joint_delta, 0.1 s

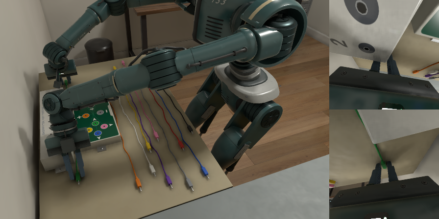R joints 85 17 -115 48 -101 84 -54, 600 -289 15, -1 -50 -87, 100 -2 0, 18. L joints 86 3 -125 36 -89 83 -54, 610 211 15, 0 50 -87, -100 1 0, 18. Torso joints 368. Base. Camera 540 736 634, -27 -72 -64, -94 35 -1

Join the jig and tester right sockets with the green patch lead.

R497498500496500498498501 L498499499499499498498501 B500500500
